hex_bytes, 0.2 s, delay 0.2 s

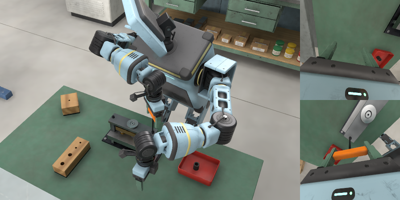R 16 969 915, -1 100 0, -38 -1 92, 83. L -15 1027 649, 0 100 0, 45 0 89, 78. Base. Camera 1212, 0 69 73, 100 0 0

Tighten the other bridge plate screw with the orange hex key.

7FE7FC8037FA8052D45538008008008008008004AA800800800
